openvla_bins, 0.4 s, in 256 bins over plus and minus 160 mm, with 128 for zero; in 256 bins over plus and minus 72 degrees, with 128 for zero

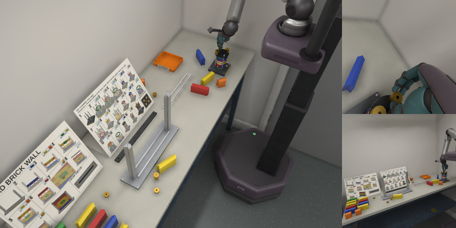R 296 -409 1809, -1 65 76, 0 -76 65, 16, tips 14 31 124, 24 60 125, 6 63 125, -9 40 58, -21 41 52. Base. Camera 1258, 0 -65 -76

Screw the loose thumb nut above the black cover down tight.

128 128 129 127 171 178 2 128 129 128 128 128 128 128 128 128 128 129 127 128 128 128 128 128 128
